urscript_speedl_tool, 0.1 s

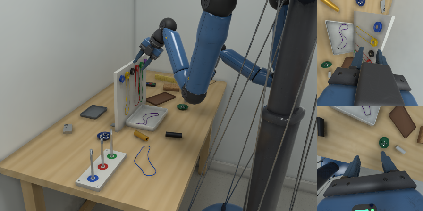R 230 563 1460, -33 93 17, -17 -24 96, 60. L -70 420 1348, -54 82 19, -78 -57 27, 40. Base. Camera 756, 2 42 91, 100 -4 0

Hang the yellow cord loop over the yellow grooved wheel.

speedl(in_tool([0.000, 0.000, 0.000, 0.00, 0.00, 0.00]), a=5) # right
rq_move(92) # right
speedl(in_tool([0.003, -0.067, -0.069, -0.07, -0.02, 0.00]), a=5) # left
rq_move(58) # left
set_base([0.000, 0.000, 0.00])
